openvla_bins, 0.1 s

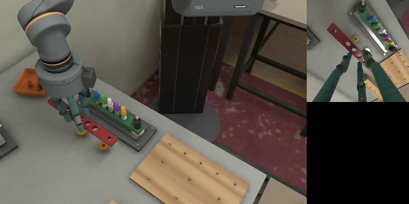R -201 45 743, 0 64 77, 59 -62 52, 41. Base. Camera 737, 0 -64 -77

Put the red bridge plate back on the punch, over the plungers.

138 117 136 128 128 128 64 128 128 128
